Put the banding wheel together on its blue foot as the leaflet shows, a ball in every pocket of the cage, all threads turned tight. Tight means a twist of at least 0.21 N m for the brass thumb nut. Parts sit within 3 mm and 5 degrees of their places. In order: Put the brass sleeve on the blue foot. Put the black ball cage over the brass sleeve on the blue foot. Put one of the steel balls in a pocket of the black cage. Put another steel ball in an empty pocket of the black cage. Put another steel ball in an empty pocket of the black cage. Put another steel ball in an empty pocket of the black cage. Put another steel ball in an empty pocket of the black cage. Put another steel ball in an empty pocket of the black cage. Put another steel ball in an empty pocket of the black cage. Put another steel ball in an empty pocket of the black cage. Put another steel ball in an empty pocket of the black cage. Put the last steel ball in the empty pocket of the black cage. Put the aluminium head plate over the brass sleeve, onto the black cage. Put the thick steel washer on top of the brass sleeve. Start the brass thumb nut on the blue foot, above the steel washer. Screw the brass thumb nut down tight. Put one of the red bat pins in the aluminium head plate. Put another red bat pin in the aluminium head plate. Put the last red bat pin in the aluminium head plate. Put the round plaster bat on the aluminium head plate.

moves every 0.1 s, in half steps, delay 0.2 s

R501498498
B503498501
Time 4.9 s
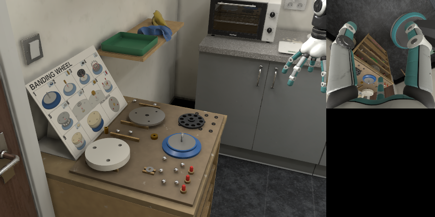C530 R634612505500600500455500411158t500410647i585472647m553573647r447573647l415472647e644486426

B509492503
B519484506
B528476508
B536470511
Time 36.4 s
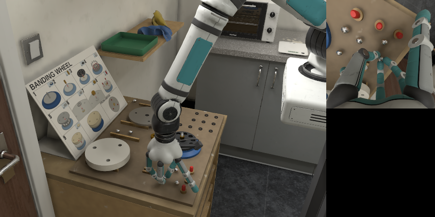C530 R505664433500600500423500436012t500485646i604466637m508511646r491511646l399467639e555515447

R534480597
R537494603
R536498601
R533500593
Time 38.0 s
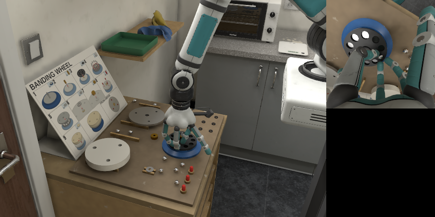C530 R518661470500600500423500436022t500481646i608465633m511515647r489515646l393466635e560505470

R503486500r500501500
R503476500500504500500
R503474497500514500500l496499496
R501478493500524500500
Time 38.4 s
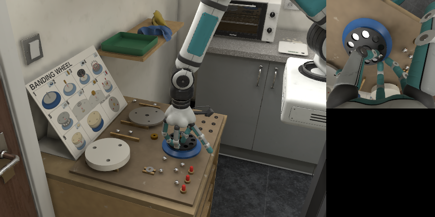C530 R518659470500600500422500437022t500481646i613464629m511516647r488515646l391464633e561504469

R501484484500530500500
R501488479500534500500t500498501m501502500r499502500l498499498
R501490476500536500500
R500494475500536500500r499501500
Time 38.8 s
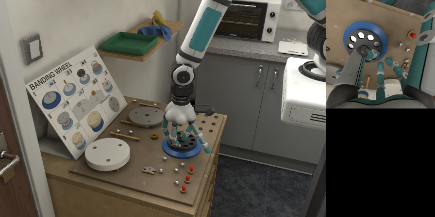C530 R517655467500600501410500456024t500480646i612464629m511516647r488516646l391464633e564501467

R498496473499536501500t500499500l496499496
R501498473499536501500
R501498473500534500500
R500498475500534500500l497499498
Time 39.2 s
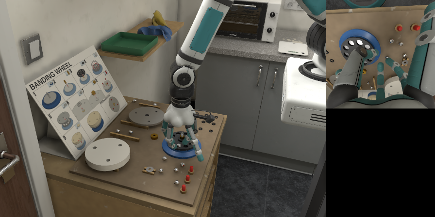C530 R517654461500600500402500479027t500479647i612464629m512518647r487517646l391464633e564501465

R500498475499536501500
R500498475499536501500l497499497
R501500473500536500500
R500502472500536500500
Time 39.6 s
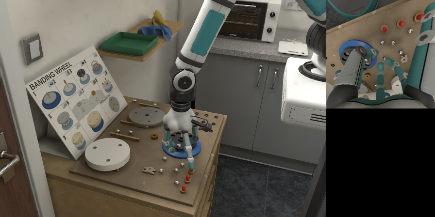C530 R516654455500600500400500506027t500479647i612464629m512518647r487517646l389464631e564501462

R500504475500534500500
R501506476497534500500
R500510480497534500500
R501514484500532500500
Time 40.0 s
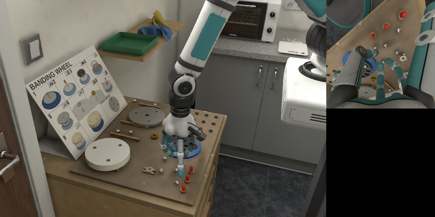C530 R516655449500600501405500532027t500479647i612464629m512518647r487517646l388463629e564502458

R501512490500524500500
R501510496500516500500
R503504500500508500500
hold
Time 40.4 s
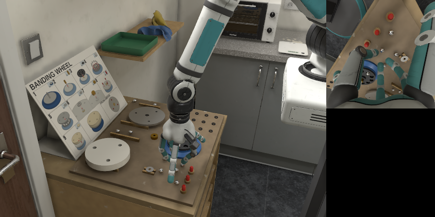C530 R515658446501600500415500553027t500479647i612464629m512518647r487517646l388463629e561505455

hold
hold
R499516499
R494532497
R497538497
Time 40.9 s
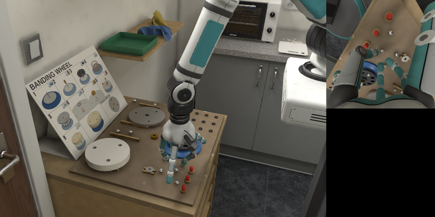C530 R516658446501600500416500554027t500479647i612464629m512518647r487517646l388463629e561505455

R500534500t500502500m499498500r501499500
R504526501t500505500m497495500r503496500
R503516503t500505500
R501506501t500505500m497495500r503496500
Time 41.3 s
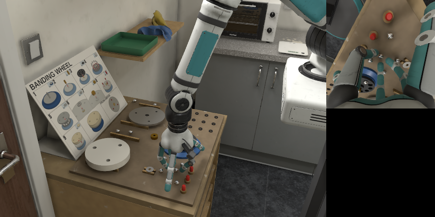C530 R514666445501600500416500554026t500479647i612464629m512517647r487517646l387463629e556511454

Rt500505500m497496500r503496500
Rt500505500m497496500r503496500
Rt500501500m500499500
Rt500504498i499500501m498497498r502497498l501501501
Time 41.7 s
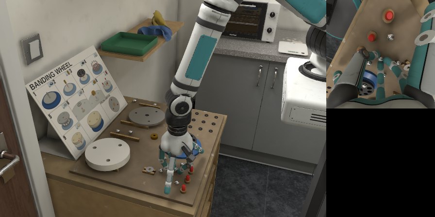C530 R514668445500600500416500554014t500485647i612464629m508512647r491513647l387463629e555512454

R504504501t500505497i495501504m497496497r503497497l505502505
Rt500505497i494502505r502497497l506502505
Ri494502505l506502505
Ri494502505l505501504
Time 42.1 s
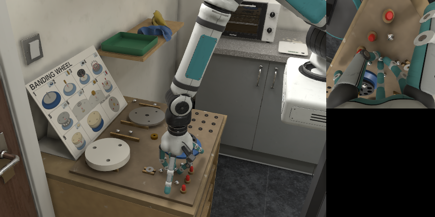C530 R514668445500600500416500554012t500486647i611464631m508511647r491512647l389464631e555512454

Ri494502505m498497498l506502504
R504500501
R504488501
R504472504i500501500l504501502
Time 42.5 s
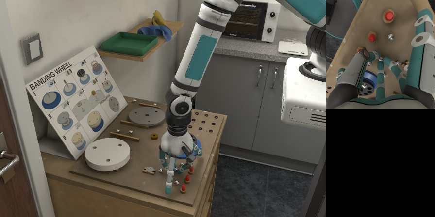C530 R514668445500600500416500554012t500486647i603466637m508511647r491512646l396466637e555512454

R510454518
R520448536
R532458559i499500501
R541474576
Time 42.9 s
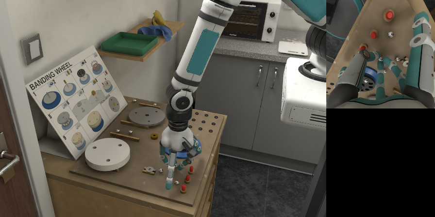C530 R515663447500600500416500554012t500486647i601468639m508511647r491512646l402468640e558508455

R545488583i499500500
R544496581i502499498
R538502570
R529508553t500503498i504498497m498497499r502498499
